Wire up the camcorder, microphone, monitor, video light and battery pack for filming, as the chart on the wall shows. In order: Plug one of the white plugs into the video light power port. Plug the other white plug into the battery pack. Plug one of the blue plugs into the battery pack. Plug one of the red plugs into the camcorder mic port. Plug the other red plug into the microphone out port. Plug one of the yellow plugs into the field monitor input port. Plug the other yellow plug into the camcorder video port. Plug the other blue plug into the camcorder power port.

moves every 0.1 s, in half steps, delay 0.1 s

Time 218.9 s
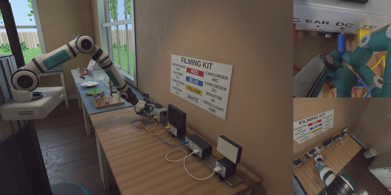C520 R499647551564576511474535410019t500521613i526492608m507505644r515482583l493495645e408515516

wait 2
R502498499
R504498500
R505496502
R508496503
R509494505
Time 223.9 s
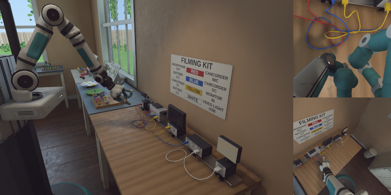C520 R464613535564576511474535410026t500521612i526492608m510515646r515483584l482494647e377479500

Rt500506490i500500501m501500501r498501511
Rt500498502i503499511m507508504r496505521l491497503
Rt500467531i519494531m520527508r478531558l469490507
Rt500422539i544486537m533546503r454565568l446482503
Rt500403525i553483526m535549496r440582552l443481497
Rt500424504i538487509m525535493r450564517l459486493
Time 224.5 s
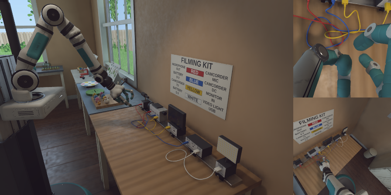C520 R464613535564576511474535410026t500488643i544486638m528538654r503502632l455486654e377479500

Rt500458493i521493499m513518494r467540495l479493494
hold
hold
hold
hold
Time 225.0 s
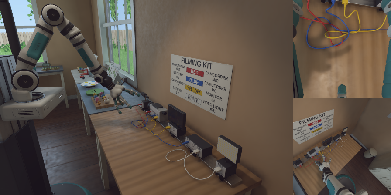C520 R464613535564576511474535410158t500410647i585473647m553573647r448572647l415472647e377479500

hold
hold
hold
hold
hold
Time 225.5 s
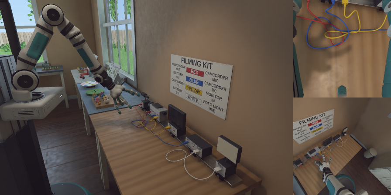C520 R464613535564576511474535410158t500410646i585473647m553573647r447573647l415472647e377479500

hold
hold
hold
hold
hold
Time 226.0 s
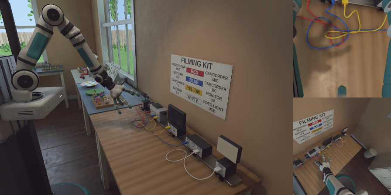C520 R464613535564576511474535410158t500410646i585473647m553573647r447573647l415472647e377479500

done
